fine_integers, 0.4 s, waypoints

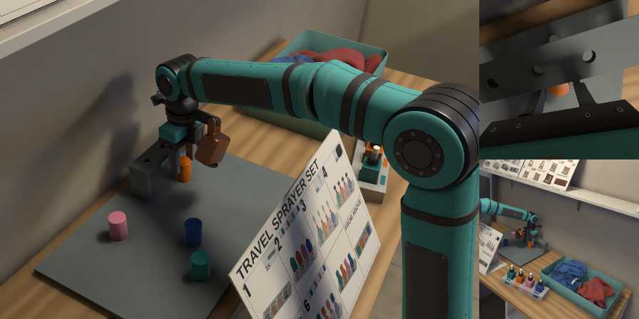R 750 -32 68, 0 0 -100, 17 -99 0, 49. Base. Camera 78 595 824, 48 -61 -63, -75 -65 5
75002,-3152,6814,-31289,-2705,-13,4891,0,0,0

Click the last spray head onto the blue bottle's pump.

74974,-3197,5724,-31251,-2708,55,2791,13,0,-1
